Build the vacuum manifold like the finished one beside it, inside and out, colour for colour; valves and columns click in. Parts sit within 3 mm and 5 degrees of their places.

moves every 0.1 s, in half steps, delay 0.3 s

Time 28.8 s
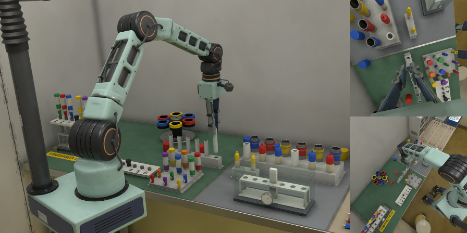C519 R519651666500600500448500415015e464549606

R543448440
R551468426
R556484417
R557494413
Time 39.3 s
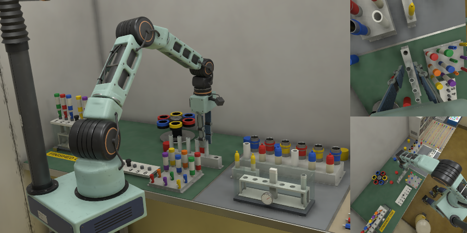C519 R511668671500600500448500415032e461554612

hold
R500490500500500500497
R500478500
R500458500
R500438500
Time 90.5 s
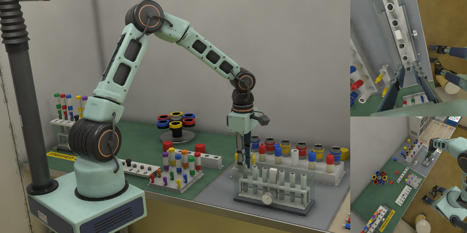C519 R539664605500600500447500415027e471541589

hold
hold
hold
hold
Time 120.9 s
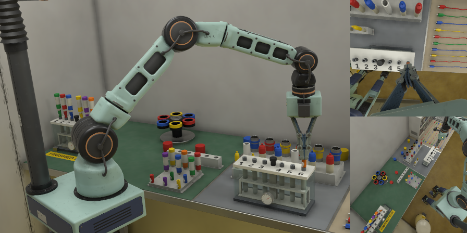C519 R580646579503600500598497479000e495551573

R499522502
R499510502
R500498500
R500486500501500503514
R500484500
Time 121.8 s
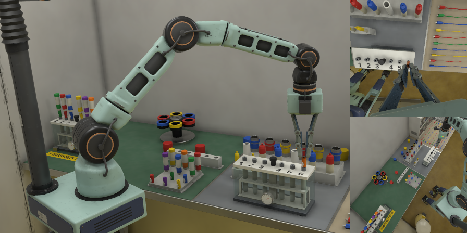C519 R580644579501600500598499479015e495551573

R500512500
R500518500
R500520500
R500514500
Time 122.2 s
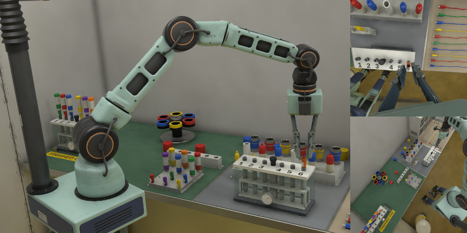C519 R580645579501600500598499479020e495551573

R500506500
hold
R500502500500500500480
hold
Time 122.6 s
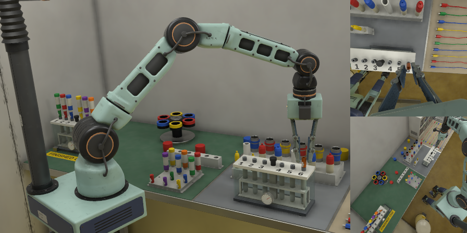C519 R580648580501600500598499479020e495552573

hold
hold
hold
hold
hold
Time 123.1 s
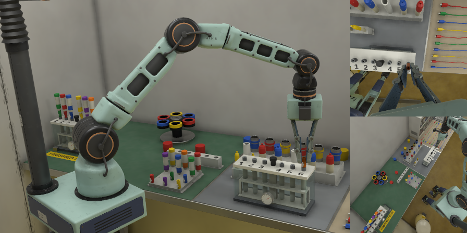C519 R580648580501600500598499479012e496552573

hold
R500496500
R500492500
hold
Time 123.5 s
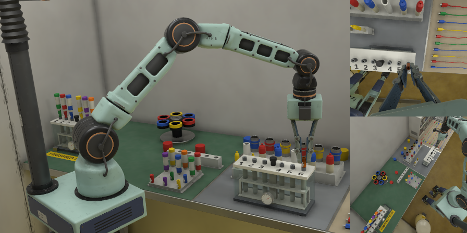C519 R580648580501600500598499479011e496552573

R501498498
hold
R500500500
hold
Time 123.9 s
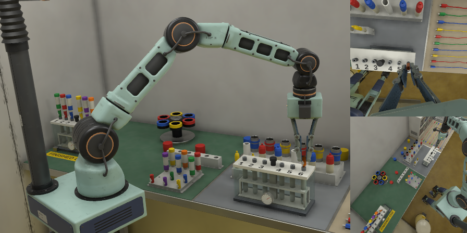C519 R580647580501600500598499479011e495552573

hold
R500490500
R500478500
R500468500
R500468500
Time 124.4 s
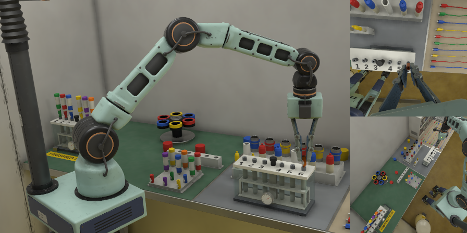C519 R580647579501600500598499479011e495552573

R500480500
R501492498
hold
R500500500
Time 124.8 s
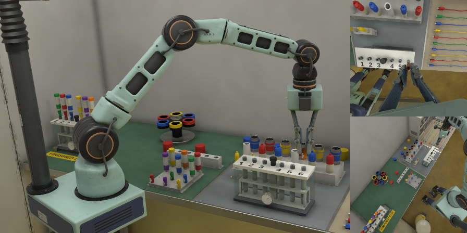C519 R580641580501600500598499479011e494550572

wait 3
R500506500
R500512500
R500516500
R502518501
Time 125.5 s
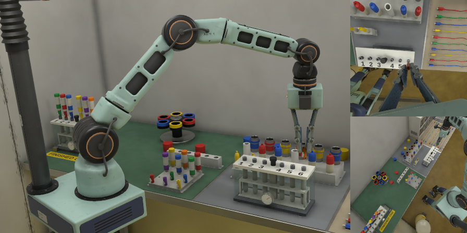C519 R580640579501600500598499479011e494550572

R500520500
R500520500
R500518500
R500516500
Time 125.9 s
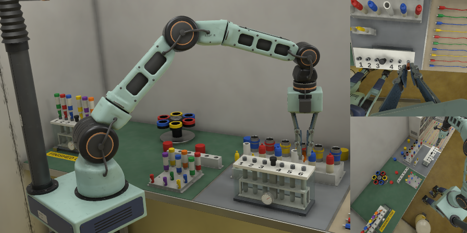C519 R580643579501600500598499479011e495551572

R500512500
hold
hold
hold
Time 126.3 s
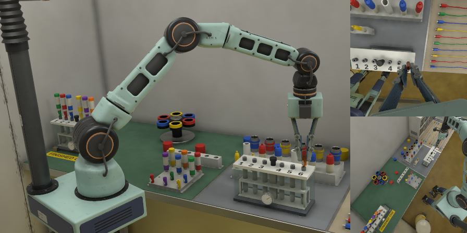C519 R580647579501600500598499479011e496552573

R500502500
R500504500
R500506500
R500506500
hold
R500508500
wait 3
R500510500
R500512500
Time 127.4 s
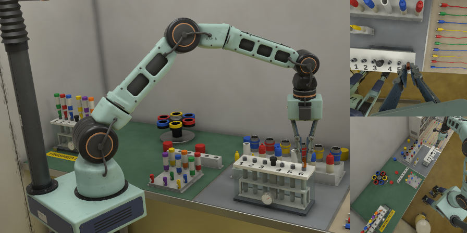C519 R580648579501600500598499479011e496552573

R500514500
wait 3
R500512500
R500510500
R500508500498500499500
R500506500
R500504500
hold
R500502500
hold
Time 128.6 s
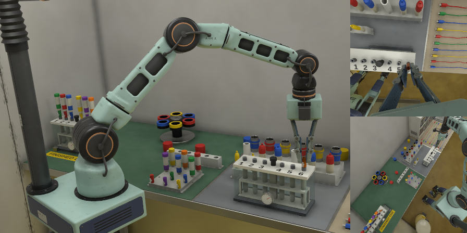C519 R580648579501600499598498479011e495552573

hold
hold
R500500500
hold
R500498500
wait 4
R500498500
hold
R500498500
hold
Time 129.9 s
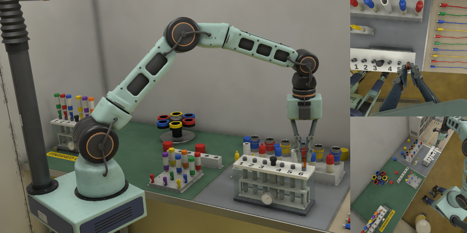C519 R580648579501600499598499479011e495552573

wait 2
R500492500
R500480500
R500464500
R500454500e491494501
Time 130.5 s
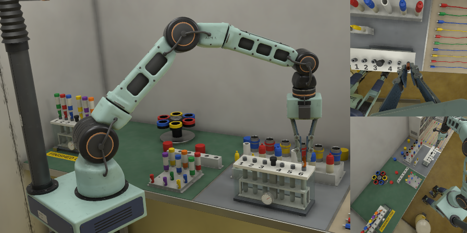C519 R580648580501600499598498479011e495552573

R500456500e493496502
R500468500e496496499
R502482501
R500494500
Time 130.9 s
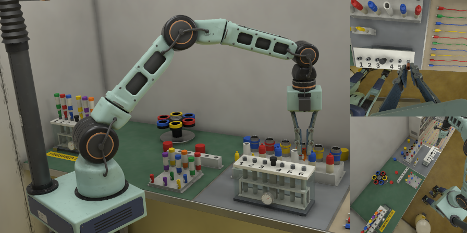C519 R580640579502600499598498479011e494550573

hold
hold
R500508500
R500516500
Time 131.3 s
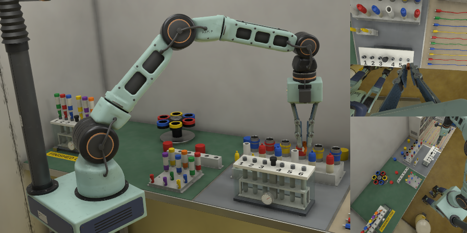C519 R580636579501600499598499479011e493550572

R500526500
R500534500
R500532500
R500522500
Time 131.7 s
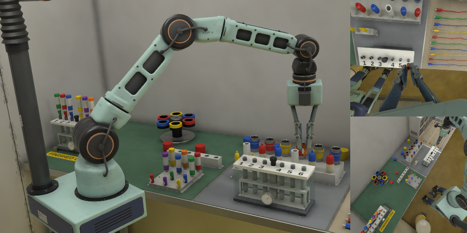C519 R580637579501600499598499479011e493550573

R499518502
R499518502
R502518501
R500518500
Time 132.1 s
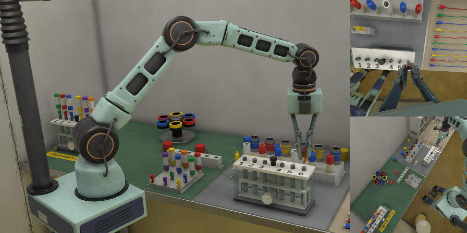C519 R580644579501600499598499479011e494551573

R500518500
R500516500
R500518500
R500524500
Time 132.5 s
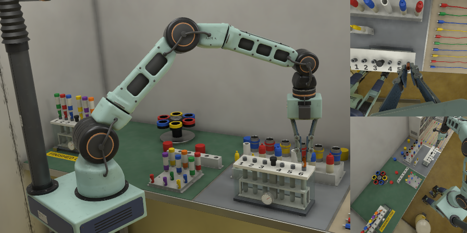C519 R580648580501600499598499479011e495552573

R500528500
R500532500
R500534500
hold
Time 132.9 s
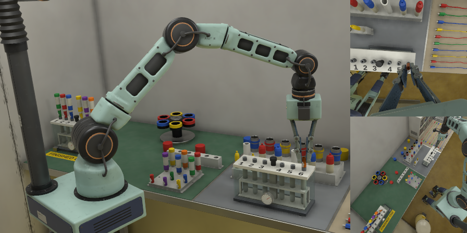C519 R580648580502600500598498479011e495552573

hold
R500536500
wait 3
R500530500
R500526500
R500520500
R500516500
R500510500
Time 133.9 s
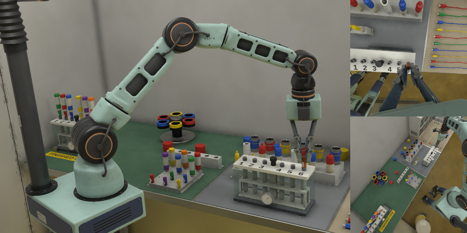C519 R580648580503600500598497479011e495552573

R500506500
R500504500
R500502500
hold
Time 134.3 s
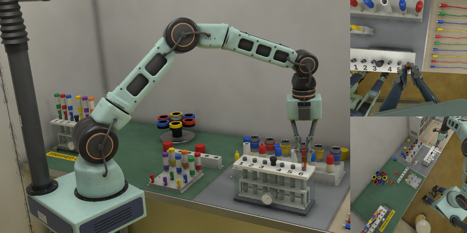C519 R580648580502600499598498479011e495552573

hold
R500500500
R500498500
R500496500
R500496500
hold
R500498500
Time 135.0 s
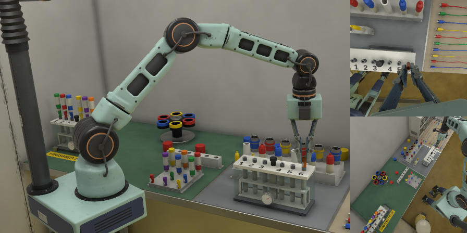C519 R580648580501600499598499479011e495552573

hold
hold
hold
R500508500
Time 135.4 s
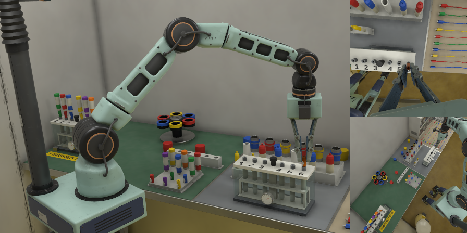C519 R580647580501600499598499479011e495552573

R500516500
R500520500
R500524500
R500530500
R500536500
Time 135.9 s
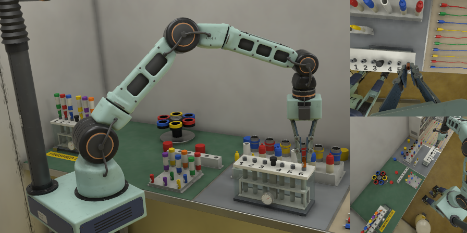C519 R580648580502600499598498479011e495552573

R500540500
R500544500
R500546500
R500548500
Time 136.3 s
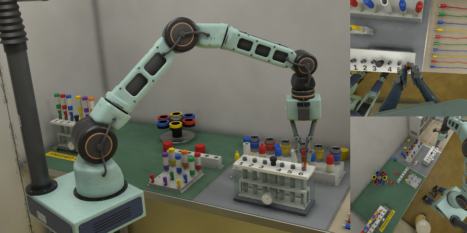C519 R580648580503600500598497479011e495552573

R502550501
R502552501
hold
hold
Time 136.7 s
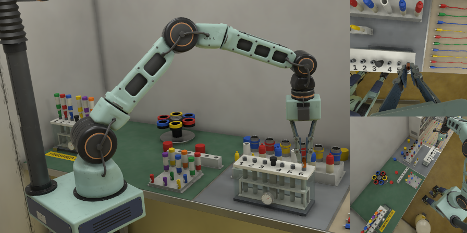C519 R580649580503600500598497479011e495552573

hold
R500544500
R500536500
R500528500
R500520500
R500512500
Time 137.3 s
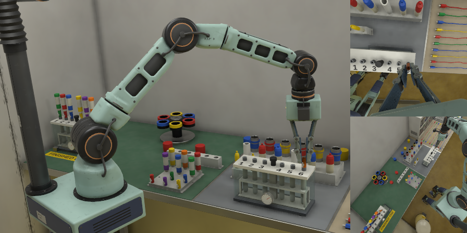C519 R580649580503600500598497479011e496552573

R500506500
R500502500
R500500500
hold
